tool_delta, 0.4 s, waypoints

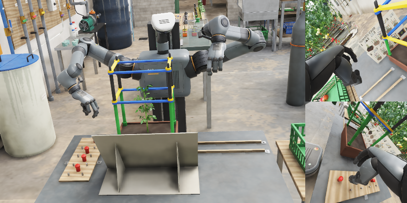R -376 731 1553, 5 100 -1, 83 -5 -55, 41, tips 17 16 124, 26 72 124, 6 74 124, -13 40 66. L 228 510 1404, 1 100 0, 27 0 96, 14, tips 17 -25 107, 26 -68 109, 6 -43 75, -13 -40 67. Base. Camera 910, -3 40 91, 100 8 0

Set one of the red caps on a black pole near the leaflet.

R497494612500499500497t500504500i500502500m500500500r500500500 L500500500500500500501t500500500i500500500m500500499r500500500 B500500500
